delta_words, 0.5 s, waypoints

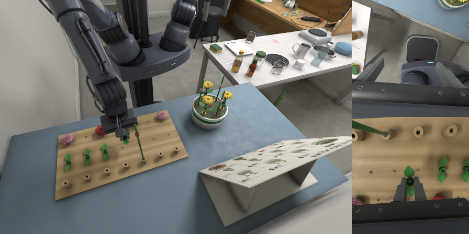R -164 556 361, 0 100 0, -92 0 -40, 14. L 191 281 839, 0 100 0, -81 0 -59, 110. Camera 632, 4 76 64, 100 -6 0

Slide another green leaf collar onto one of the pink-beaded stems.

R right 157 up 90 away 83 ccw 11 close 14 L right 1 tipaway 0
